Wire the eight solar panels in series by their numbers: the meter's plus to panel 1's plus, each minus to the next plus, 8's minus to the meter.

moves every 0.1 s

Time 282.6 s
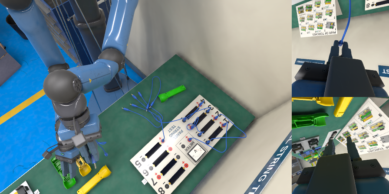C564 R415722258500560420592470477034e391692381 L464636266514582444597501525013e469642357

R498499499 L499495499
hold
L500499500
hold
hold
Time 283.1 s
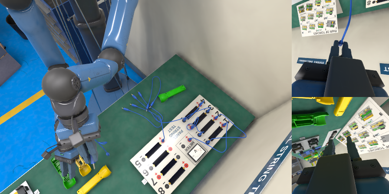C564 R415722258500560420592469477034e391692381 L464635266514581443597500524013e468641356

hold
hold
hold
hold
hold
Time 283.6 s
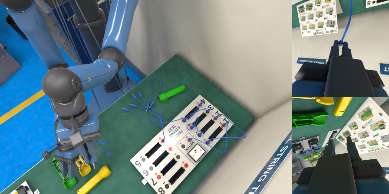C564 R415722258500560420592469477034e391692381 L464635266514581443597500524013e468641356

hold
hold
hold
hold
hold
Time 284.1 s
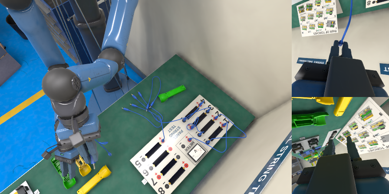C564 R415722258500560420592469477034e391692381 L464635266514581443597500524013e468642356

hold
hold
hold
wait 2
R506498504503505491496
R512496509506510481500
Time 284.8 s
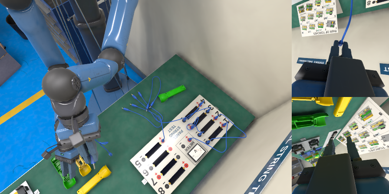C564 R416722259501562421590465473034e391692381 L464635266514581443597500524013e468642356

R519494513509515473500
R523493516512519467500
R526492517514521465500
R526492518516521466500
R526492519519521467500
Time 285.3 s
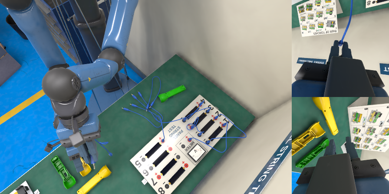C564 R428718267516573434541434437030e393691380 L464635266514581443597500524013e468642356

R526491520521521468500
R526490520522522471500
R526490521524522473500
R527490522526522474500
R527489522527521476500
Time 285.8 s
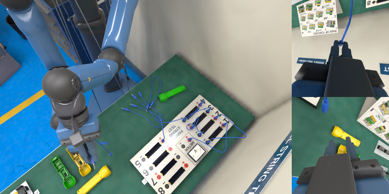C564 R443713278537583457476464410030e395689375 L464635266514581443597500524013e468642356

R523490519524518482500
R517492515519514487500
R511495510513509492500
R505498506507504496500
R502499502
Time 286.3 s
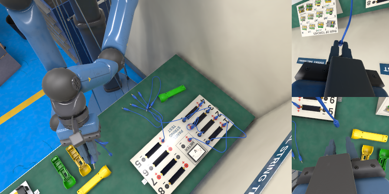C564 R452710286547584473451500413030e397688371 L464635266514581443597500524013e468642356

hold
R500499500500500500500
hold
R501499500500501500500
R506500496500504500500
R512500493499506500500
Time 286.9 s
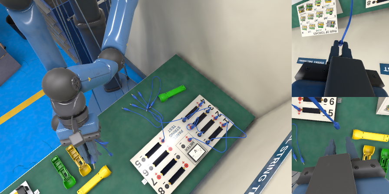C564 R453709284547584472448500415030e397688371 L464635266514581443597500524013e468642356

R517499491499505500500
R518499491500502500492
R515499493
R510500496
R505499498
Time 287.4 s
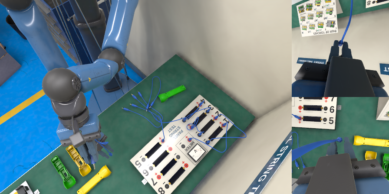C564 R461709281546584470445500416022e401685367 L464635266514581443597500524013e468642356

hold
hold
R500500500500500500478
R500500500
hold
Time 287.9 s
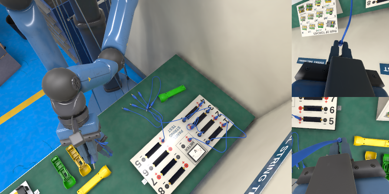C564 R461709280546584470445500416011e402685366 L464635266514581443597500524013e468642356

hold
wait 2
R505503500500501500500 L510507508499493507500
R511507499 L522517515498485515500
R517511499501502500500 L535526522498478522500
R521513499501503500500 L542531529498473527500
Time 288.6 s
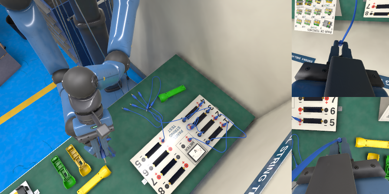C564 R465712280545584470444501417011e403685366 L472642272509582444588520543013e475651360

R522514499501503500500 L545533532499470529500
R521514499501503500500 L544533533499470528500
R519514499500503500500 L542532534499470528500
R519513499500503500500 L541531535500470528500
R519513500500502500500 L541530536501469528500
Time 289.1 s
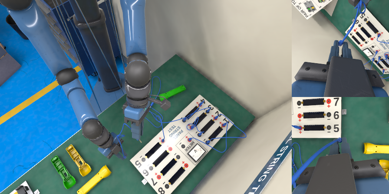C564 R477720279543585469439502421011e409682364 L497660290496582443530555578013e493671376

R519513500500502500500 L541530537501468528500
R520513500499503500500 L541530538502468528500
R519513500 L540529539502467528500
R518513501499502500500 L539529539503465528500
R518513500499502500500 L539528539503464528500
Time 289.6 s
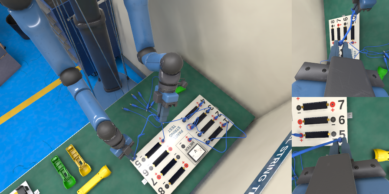C564 R488728279542584466436501423011e415680362 L519676311488580441449547573013e503684399

R517514501499502500500 L539528539502464529500
R517513501499502500500 L537527537501464528500
R515512501499502500500 L531528528501467525500
R511510501499501499500 L523529516501473521500
R507507501 L513533498500482513500
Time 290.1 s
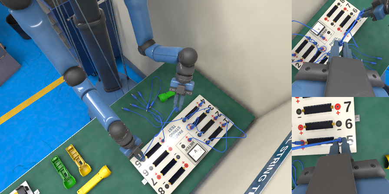C564 R496735279541584463433500425011e420676361 L538692327488575435403506525013e502691418

R503504500 L504537482500490507500
L498539471
R500500500500501500500 L495541465
L494541463
L494541463
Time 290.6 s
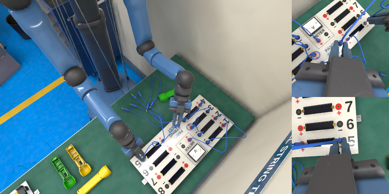C564 R497736279541583463433500426011e421676361 L537712314489575435401499516013e501690415

L493541463
L493539464
L494533469
L495526476
L496516485
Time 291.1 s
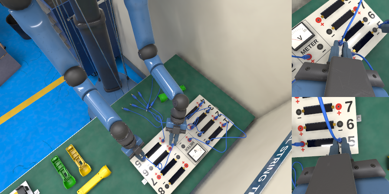C564 R497736279541583463433500426011e421676361 L534734295489575434401499515013e504686404

L497506492
L498501497
hold
hold
hold
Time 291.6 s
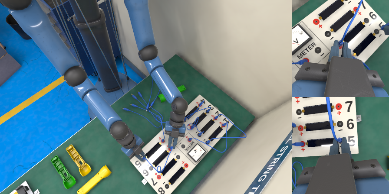C564 R497736279541583463433500426011e421676361 L534736293489575434401500516013e504686403

R499504500500499500500 L500504501
R499507500 L499507502499500500500
R500507500 L499507501
R500506500 L500506500
R500507501 L500507500
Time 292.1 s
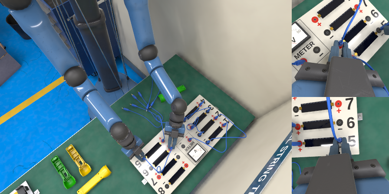C564 R497740279541583463433500425011e421675360 L534739293489574434401500516013e504686403

R500506500 L500507501
R500505500
L500503500501500500500
R499504500501500501500 L500503500
hold
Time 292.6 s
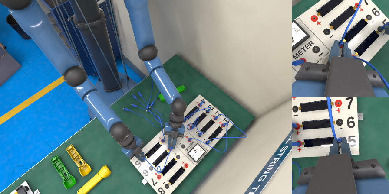C564 R497740279541583463433500425011e421675360 L534741293490574433401500516013e504686403

hold
R500509500 L500506500501500500500
R500514500 L500510501
R500513500501500501500 L501511500
R500513501 L501512500502500500500
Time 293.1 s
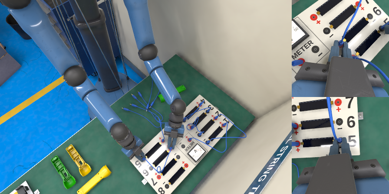C564 R497742279541583462433500425011e422674359 L534742293490573433401501516013e504685402

R500514501 L500510501503500500500
R499514501 L499509501
L499509500
R498512500 L499509499
R499511500
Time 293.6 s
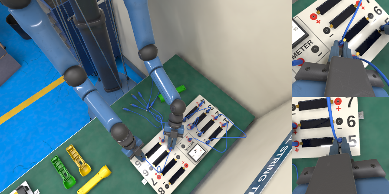C564 R497743279542583462434500425011e422674359 L534743293490574433401501516013e504685402

R499510500 L500508500
R500505500 L500504500502500501500
R499501500501500501500 L500500500501500501500
R499500500 L500499500
hold
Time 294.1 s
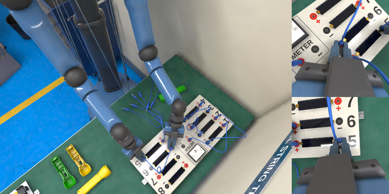C564 R497743279541583463434500425011e422675360 L534743293489574434401500516013e504686403

hold
L500499500500500500515
hold
hold
hold
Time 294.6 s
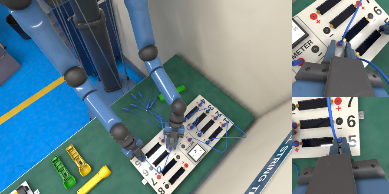C564 R497743279541583463434500425011e422675359 L534742293489574434401500516028e504686403

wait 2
R499501500
R500503500
R500506500500499501500
R500508501500499502500
R499509501
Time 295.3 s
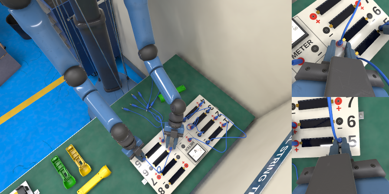C564 R497743279541583463434499425011e422674359 L533742294489574433401500516028e504686403

R499510500501500500500
R498510500502500500500
R499510500503500502500
hold
hold
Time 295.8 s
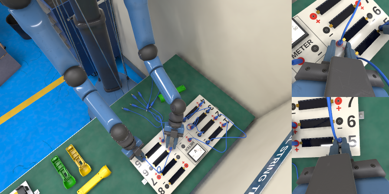C564 R497743279542583464434500425011e422674358 L533742294490574433401500516028e504686403

R500507500501500501500
R499502500500500501500
R500499500
R500499500500500500500
hold
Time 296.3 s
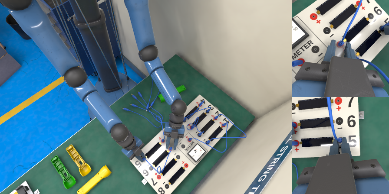C564 R497743279542583464434500425011e422675359 L534743293489574434401500516028e504686403

hold
hold
hold
hold
R500499500500500500516
hold
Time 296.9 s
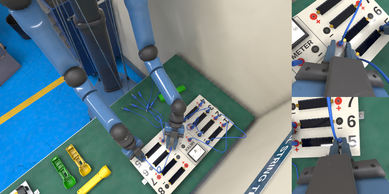C564 R497743279542583464434500425011e422675359 L534742293489574434401500516028e504686403

hold
hold
hold
hold
R497495502500500500503 L501495504500500500507
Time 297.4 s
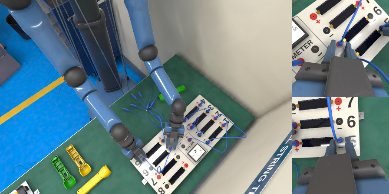C564 R497743279542583464434500425027e422674359 L534743293489574434401500516028e504686403

R493487506 L502488510
R489478510 L503478520
R485469514 L504467530
R483466515 L506458537
R484468514 L507453541
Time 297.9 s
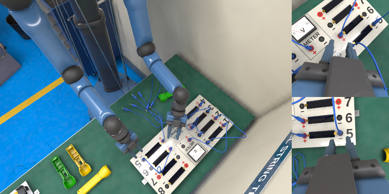C564 R491730285542583463434500425030e414682367 L536728306490574433401500515035e501690413

R485470513 L507452543
R486472513 L506452543
R486474513 L504455543501498502500
R484477514500498501500 L500461544502495506500
R482483516500495501500 L493473542503489514500
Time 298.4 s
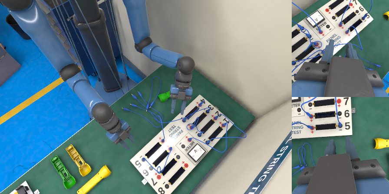C564 R482715292542583464435499424030e408686373 L538703330489574434401496512035e497693424

R480490518501493501500 L485488539506481523500
R479496519501491501500 L479502535509475530500
R480500520501490501500 L476512530511473534500
R480502519501489501500 L476519526512472535500
R482502519501489500500 L477523523514471536500
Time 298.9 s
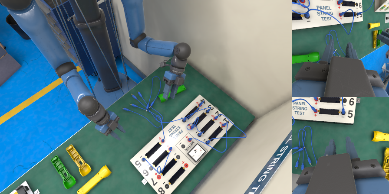C564 R471712303546585473449500414030e400690380 L528705348477576439423448464035e489694434

R483502518501490500500 L479526520515471536500
R483502518501490501500 L481528517516471534500
R483502518500490500500 L482531515517470533500
R484502519500490500500 L483533512518469532500
R483502519500490500500 L485533509518468531500
